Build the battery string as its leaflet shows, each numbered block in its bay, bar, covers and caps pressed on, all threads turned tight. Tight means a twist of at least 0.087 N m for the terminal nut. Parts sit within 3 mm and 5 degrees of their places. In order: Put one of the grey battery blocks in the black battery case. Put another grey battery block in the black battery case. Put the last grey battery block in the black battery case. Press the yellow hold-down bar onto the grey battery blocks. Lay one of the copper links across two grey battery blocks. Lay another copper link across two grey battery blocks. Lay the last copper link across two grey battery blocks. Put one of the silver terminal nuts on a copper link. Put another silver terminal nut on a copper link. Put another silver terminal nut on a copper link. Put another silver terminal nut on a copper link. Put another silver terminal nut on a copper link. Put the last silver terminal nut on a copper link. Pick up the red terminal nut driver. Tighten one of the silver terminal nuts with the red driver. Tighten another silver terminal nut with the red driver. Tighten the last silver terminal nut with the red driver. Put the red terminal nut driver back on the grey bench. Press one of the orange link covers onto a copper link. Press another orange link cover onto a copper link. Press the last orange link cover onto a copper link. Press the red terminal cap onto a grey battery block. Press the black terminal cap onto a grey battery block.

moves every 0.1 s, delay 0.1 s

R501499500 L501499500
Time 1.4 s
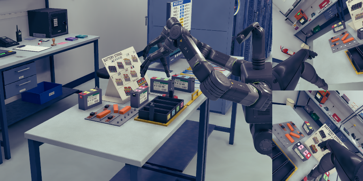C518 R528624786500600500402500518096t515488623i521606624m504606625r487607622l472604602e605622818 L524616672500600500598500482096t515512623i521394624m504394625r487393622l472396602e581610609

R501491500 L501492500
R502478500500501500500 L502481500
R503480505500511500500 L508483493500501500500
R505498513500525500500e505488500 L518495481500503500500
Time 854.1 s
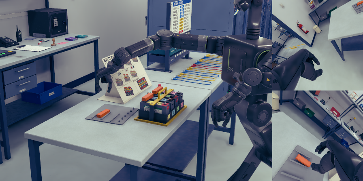C518 R457656734500600500412500547040t515519625i524574626m507575625r490540566l479539559e541595774 L584644590500600500599500516006t516468624i516438626m506457574r490460566l478461559e684606576

R499499501
hold
R501499501500500500500
R501502500e500508500 L500501501
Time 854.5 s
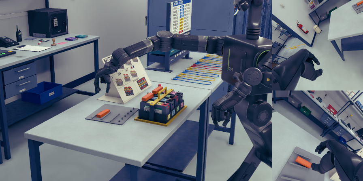C518 R456656733499600500414499551040t515519625i524574626m507575625r490540566l479539559e540595770 L584644590500600500599500515006t516468624i516438626m506457574r490460566l478461559e684606576

R501508500e499526503 L500508501e500501499
R501518501e499544504 L501516501e502501500
R500521503500500500500e500547503 L501521502e502501500
R500526503e500546501 L501523502e501508500
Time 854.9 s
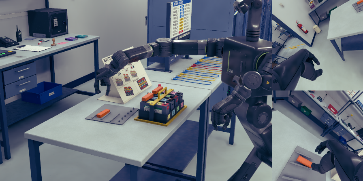C518 R456661733500600500414500551040t515519625i524574626m507575625r490540566l479539559e540605770 L584649590500600500599500516006t516468624i516438626m506457574r490460566l478461559e685607576

R500521502e500541500 L500521501e500512500
R501517501e500536500 L501517501e500513500
R501516500e500534499 L501515501e500512500
R501516500e500536498 L501516501e500511500
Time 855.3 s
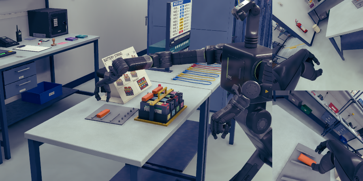C518 R456670733500600500414500551040t515519625i524574626m507575625r490540566l479539559e540623771 L584658590500600500599500515006t516468624i516438626m506457574r490460566l478461559e685611576

R501513501e500538497 L501513501e500511500
Re500532495 Le501507501
hold
hold
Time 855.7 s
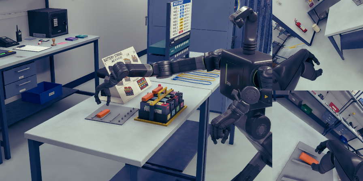C518 R456674733500600500414500551040t515519625i524574626m507575625r490540566l479539559e540637769 L584662590500600500599500516006t516468624i516438626m506457574r490460566l478461559e685615576

hold
R501500501
Rt500499500i500502500m500501500
R500504502
R500508502i500501500
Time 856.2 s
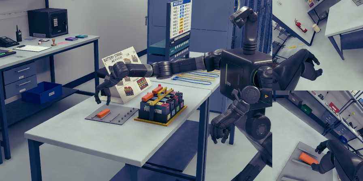C518 R456674733500600500414500551041t515519625i524574626m507575625r490540566l479539559e540638769 L584662590500600500599500515006t516468624i516438626m506457574r490460566l478461559e685615576

R501507502500501500500
R501503501
hold
hold
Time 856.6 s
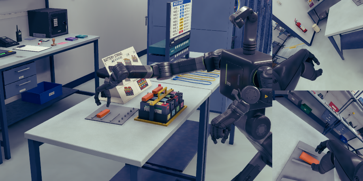C518 R456677734500600500414500551042t515518625i524575626m507576625r490540566l479539559e541639769 L584662590500600500599500515006t516468624i516438626m506457574r490460566l478461559e685615576

hold
hold
hold
R501499502
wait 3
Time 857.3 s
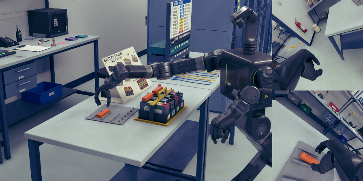C518 R456677734500600500414500551042t515518625i524575626m507576625r490540566l479539559e541639769 L584662590500600500599500515006t516468624i516438626m506457574r490460566l478461559e685615576

R500508501499499500500
R500516500499498500500
R500520500500498500500
R499517500500498500500
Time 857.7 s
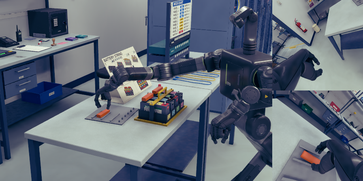C518 R456681734500600500413500550042t515518625i524575626m507576625r490540566l479539559e541641769 L584662590500600500599500515006t516468624i516438626m506457574r490460566l478461559e685615576

R500516501
R500513501
R501507501
hold
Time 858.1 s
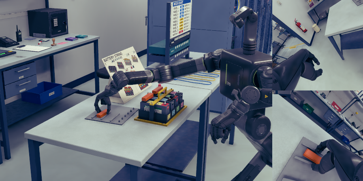C518 R456687733500600500413500549042t515518625i524575625m507576625r490540566l479539559e542644769 L584662590500600500599500515006t516468624i516438626m506457574r490460566l478461559e685615576

hold
hold
Rt500506500i500495500m500495500
hold
Rt500506500i500494500m500495500
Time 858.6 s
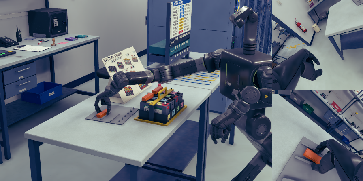C518 R456687734500600500413500549038t515521625i524574626m507573625r490540566l479539559e542644769 L584662590500600500599500515006t516468624i516438626m506457574r490460566l478461559e685615576

Rt500505500i500494500m500495500
Rt500500499i500494500m500495500
Ri500494500m500495500
Rt500499500i500494500m500495500
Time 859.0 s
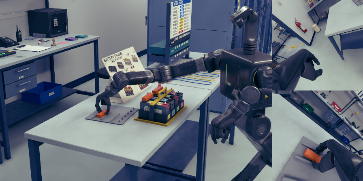C518 R456688734500600500413500549028t515524624i524566626m507567625r490540566l479539559e542644769 L584662590500600500599500515006t516468624i516438626m506457574r490460566l478461559e685615576

Ri500494500m500495500
R500499501i500494500m500495500
Ri500494500m500494500
Rt500506499i499497499m500498499
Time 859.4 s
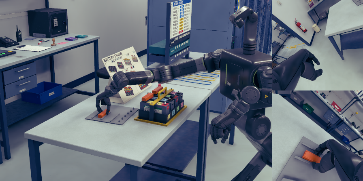C518 R456688734500600500413500549024t515522625i524560626m507562626r490540566l479539559e542644769 L584662590500600500599500515006t516468624i516438626m506457574r490460566l478461559e685615576

Rt501516496i499495497m499495497r500501498l500500498
Rt502524493i498492496m499492495r500500497
Rt503524493i498490496m499491495l501500497
Rm499490496r500500497
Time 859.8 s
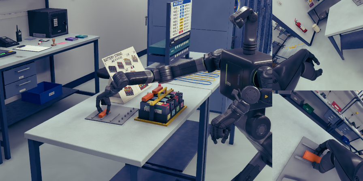C518 R456688733500600500413500549021t514524624i524559625m506561625r490540564l479540558e542644769 L584662590500600500599500515006t516468624i516438626m506457574r490460566l478461559e685615576

Rr500500497l501500498
Rr500500497l500500498
Rm500490496r500500497l500500498
hold
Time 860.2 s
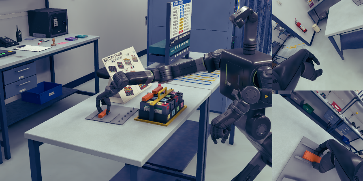C518 R456688733500600500413500549021t514524624i523559625m506561625r491540560l479540555e542644769 L584662590500600500599500515006t516468624i516438626m506457574r490460566l478461559e685615576

R500493502r500501497l500501498
R500481501
R506471501500494500500
R517468501500484500500r499501499l500501498
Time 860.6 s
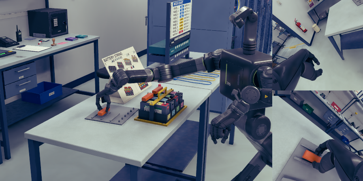C518 R456683733500600500412500548020t515525624i524559625m506561625r491541558l479541553e542643769 L584662590500600500599500515006t516468624i516438626m506457574r490460566l478461559e685615576

R526470502500477500500
R531474503500472500500
R533478503500469499500r500501499
R533480502500468499500
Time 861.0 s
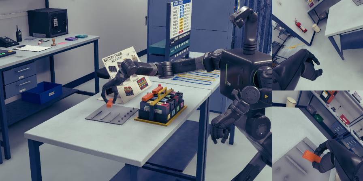C518 R467671734499600500401499516020t515525624i524559625m506561625r490542557l478541551e545642783 L584662590500600500599500515006t516468624i516438626m506457574r490460566l478461559e685615576

R533480501499469499500
R533480501499469499500e514491532
R533480502500469499500
R533480502500468499500
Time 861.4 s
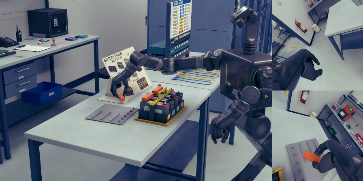C518 R480663735500600501404500471020t515525624i524559625m506561625r490542556l478541551e551640798 L584662590500600500599500515006t516468624i516438626m506457574r490460566l478461559e685615576

R532481501499469499500
R532481501499469499500
R532482501499468499500
R532483501500468499500
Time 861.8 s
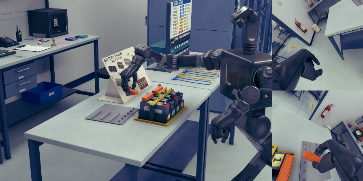C518 R494655735500600501427500432020t515525624i524559625m506561625r490542556l478541551e556636807 L584662590500600500599500515006t516468624i516438626m506457574r490460566l478461559e685615576

R532485501500468499500
R532487501500469500500
R532489501499469499500
R533489501499469499500
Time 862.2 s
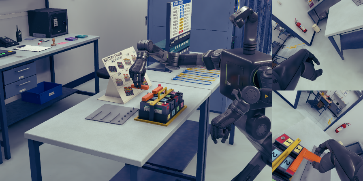C518 R508649735499600501464501407020t515525624i524559625m506561625r490542556l478541551e559635811 L584662590500600500599500515006t516468624i516438626m506457574r490460566l478461559e685615576

R532491502500469499500
R532494501500468499500
R531497501500468499500
R532499501500469499500e497501496
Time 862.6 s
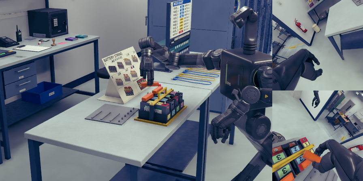C518 R521646736499600500509500400020t515525624i524559625m506561625r490542556l478541551e559635811 L584662590500600500599500515006t516468624i516438626m506457574r490460566l478461559e685615576

R532500501500469499500e496500495
R532500501500469499500
R532500501500469499500
R532502501500469499500
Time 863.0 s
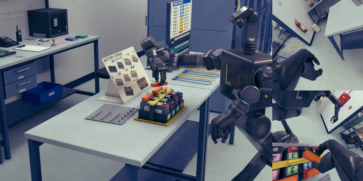C518 R535646737499600500551501414020t515525624i524559625m506561625r490542556l478541551e558635810 L584662590500600500599500515006t516468624i516438626m506457574r490460566l478461559e685615576

R531508501501469499500e496498496
R531518501501469499500e498500498
R525523501500476499500
R516524501500485499500
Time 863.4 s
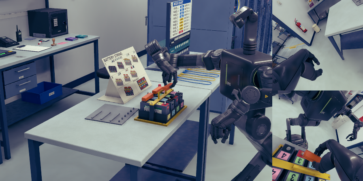C518 R548651737499600501583501444020t515525624i524559625m506561625r490542556l478541551e556636808 L584662590500600500599500515006t516468624i516438626m506457574r490460566l478461559e685615576

R507517501500493500500
R502508500
Rt501522494r500501500
R499500500500500499500
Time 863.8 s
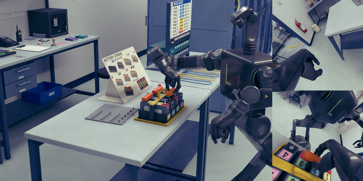C518 R551657737499600500588501452020t515525624i524559625m506561625r490542556l478541551e557639808 L584662590500600500599500515006t516468624i516438626m506457574r490460566l478461559e685615576

hold
hold
R500499501
hold
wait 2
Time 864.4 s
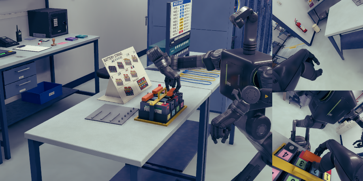C518 R551657737500600501588500453020t514525624i524559625m506561625r490543556l478541551e557639808 L584662590500600500599500515006t516468624i516438626m506457574r490460566l478461559e685615576

hold
R500500499499504498500
R501501497499508496500
R500501498499507496500
hold
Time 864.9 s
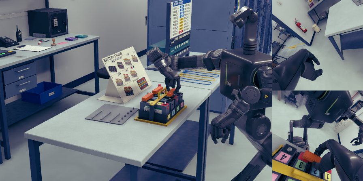C518 R551658736503600500584497446020t514525624i524559625m506561625r490543556l478541551e558639809 L584662590500600500599500515006t516468624i516438626m506457574r490460566l478461559e685615576

hold
hold
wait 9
R500503499500500501500
R500507499501501502500
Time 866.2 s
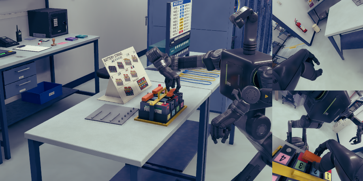C518 R551658736504600499584496446020t514525624i524559625m506561625r490543556l478541551e558640809 L584662590500600500599500515006t516468624i516438626m506457574r490460566l478461559e685615576

R500508500
R500508501
R500507501
R500507501
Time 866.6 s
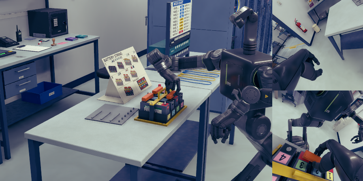C518 R551662736503600500583498445020t514525624i524559625m506561625r490543556l478541551e559640810 L584662590500600500599500515006t516468624i516438626m506457574r490460566l478461559e685615576

R499505500
hold
hold
hold
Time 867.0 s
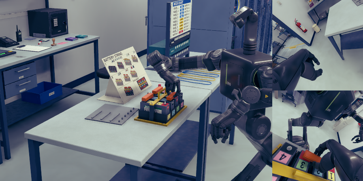C518 R551663736502600500583498445020t515525624i524559625m506561625r490543556l478541551e560641810 L585662590500600500599500515006t516468624i516438626m506457574r490460566l478461559e685615576

R499502500t504532488i498485494m499485492
R499505500t505538484i497482492m499482490
R499507500t505540483i496480492m499480490
R499509501
R499511501
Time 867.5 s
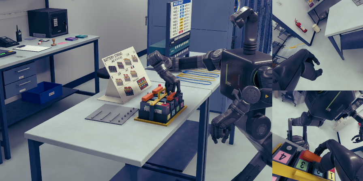C518 R551664736502600500583498445019t515526624i524559625m510560625r490543556l478541551e560641810 L585662590500600500599500515006t516468624i516438626m506457574r490460566l478461559e685615576

R499513501
R499513501
hold
hold
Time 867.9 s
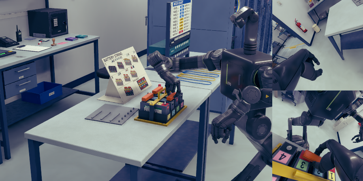C518 R551664736501600500583499445019t515526624i523559625m510560624r490543556l478541551e560642810 L585662590500600500599500515006t516468624i516438626m506457574r490460566l478461559e685615576

R499509501
R499506501
R499504501
R499501501
R499498501
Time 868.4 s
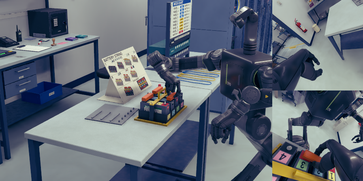C518 R551664736502600500583498445019t515526624i523559625m510560625r490543556l478541551e560642810 L585662590500600500599500515006t516468624i516438626m506457574r490460566l478461559e685615576

R499496501i497479491m495481491
hold
hold
hold
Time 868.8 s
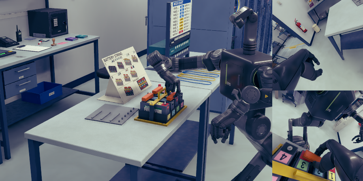C518 R551664736503600500584498445020t514526624i521560626m505561626r490543556l478541551e560641810 L584662590500600500599500515006t516468624i516438626m506457574r490460566l478461559e685615576

Rm500479489
Rt504530490i499483494m500484493
Rt501511498i500494498m501494498
Rt500499500i500501500m501500500
Ri499501500m500501500
Rt500499500i499502500m499502500
Rt500499499i499502499m499502499
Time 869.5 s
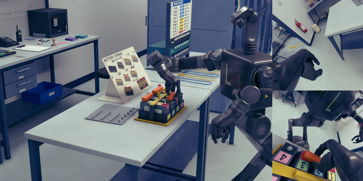C518 R551663736503600500583498445024t514524625i521562626m505563626r490543556l478541551e560641810 L585662590500600500599500515006t516468624i516438626m506457574r490460566l478461559e685615576

Rt500496499i500507499m500506499r500499501l500499501
Rt501492499i501512499m501511499r500498504l501497503
Rt501495500i502510500m501509500r500499503l500498505
Rt501499501i502506500m501505500r500499507
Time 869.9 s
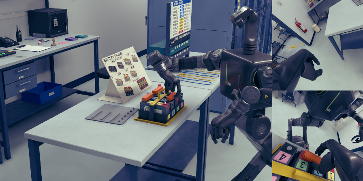C518 R551663736503600500583498445034t514520624i521569625m505570625r490542558l478540552e560641810 L584662590500600500599500516006t516468624i516438626m506457574r490460566l478461559e685615576

Ri502501500l500500502
Rl500501503
R500497500r500500502
R500487500r500500502l500500503
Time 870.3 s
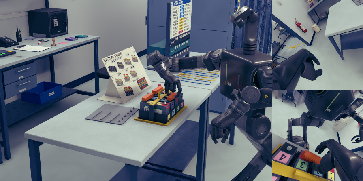C518 R551663736502600500583498445041t515519625i523574625m506575625r490541564l478539556e560641810 L584662590500600500599500515006t516468624i516438626m506457574r490460566l478461559e685615576

R499475502500501500500
R495467510500510500500
R491465519500521500500l501500501
R488474527499529500500e528475535
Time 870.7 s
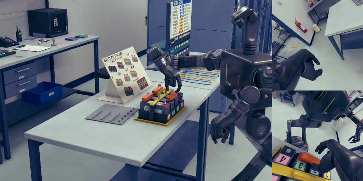C518 R550654737502600500580498440040t515519625i524574625m506575625r490541566l478539559e559638810 L584662590500600500599500515006t516468624i516438626m506457574r490460566l478461559e685615576

R486487532500534500500
R485496534500536500500
R485499533500537501500
R484501533500537501500
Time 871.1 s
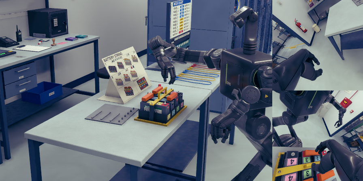C518 R545647750502600499544498410040t515519625i524574625m506575625r490541566l479539560e574628826 L585662590500600500599500515006t516468624i516438626m506457574r490460566l478461559e685615576

R484502533500537500500
R484505532500536500500
R484508532500536501500
R484510532500536501500e542469506
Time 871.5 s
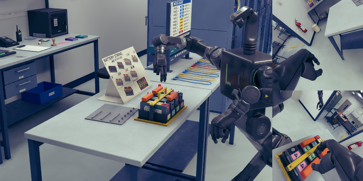C518 R538648764501600498491498400040t515519625i524574625m506575625r490541566l479539560e595612836 L585662590500600500599500515006t516468624i516438626m506457574r490460566l478461559e685615576

R484511533500537500500
R484513532500537500500
R484515533501537500500
R484515532501536500500
